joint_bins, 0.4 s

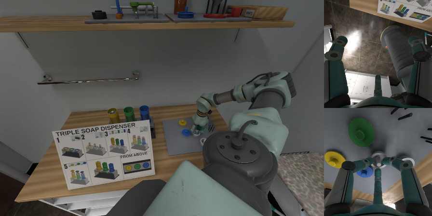R joints 74 97 -115 99 -111 58 30, 233 -601 50, 0 0 -100, -73 68 0, 26, tips 0 -21 147, 18 11 146, -18 10 147. L joints 122 33 -90 100 -105 127 -64, 430 141 483, 0 0 -100, 0 -100 0, 142, tips 0 82 147, 71 -41 147, -71 -41 147. Torso joints 470. Base. Head -50 41. Camera 79 -67 694, 48 -57 -66, -76 -65 0

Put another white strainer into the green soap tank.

127 128 127 128 128 127 129 32 128 132 128 126 127 128 131 127 128 128 128 128 128 128 128 128 255 128 128 128 128 128 128 128 128 128 128 128 128 128 128 128
